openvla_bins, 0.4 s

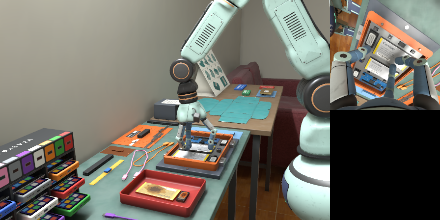R 103 118 1023, 19 96 19, -90 10 42, 57, tips 0 -44 147, 11 30 140, -12 31 140. Base. Camera 445, -3 -96 -26

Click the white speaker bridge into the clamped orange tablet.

128 127 128 128 128 128 128 128 128 128 145 123 132 112 123 132 128 128 128
